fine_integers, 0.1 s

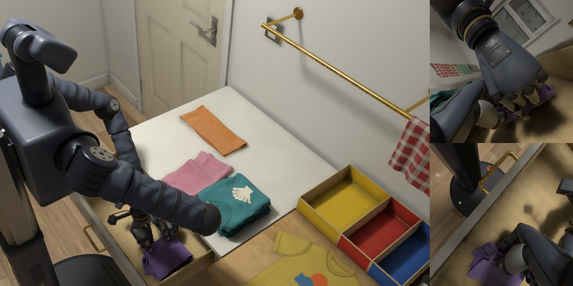R 221 -196 729, 0 -68 -73, 0 73 -68, 5, tips 13 28 125, 21 47 125, 4 49 126, -12 46 121, -28 89 109. L 309 -196 730, 0 -68 -74, -1 74 -68, 3, tips 17 -35 125, 20 -54 127, 5 -52 128, -13 -47 122, -28 -49 110. Base. Camera -218 -979 2095, 49 53 -69, 77 -63 6
22083,-19616,72936,-29,29198,-11500,481,1295,2825,12497,2070,4742,12469,371,4871,12562,-1241,4610,12108,-2813,8869,10942,30872,-19601,72953,-106,29256,-11428,321,1726,-3485,12476,1981,-5372,12652,516,-5240,12767,-1274,-4665,12206,-2782,-4885,10966,0,0,0

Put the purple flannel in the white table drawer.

22055,-18712,71752,1,29243,-11213,0,1809,5869,11359,1921,3308,11797,474,4036,12136,-1213,4394,12049,-2788,8966,10942,30812,-18839,71656,-103,29285,-11355,59,1843,-6229,11320,1953,-3341,11769,505,-4140,12139,-1273,-4659,12204,-2783,-4881,10966,7,0,2
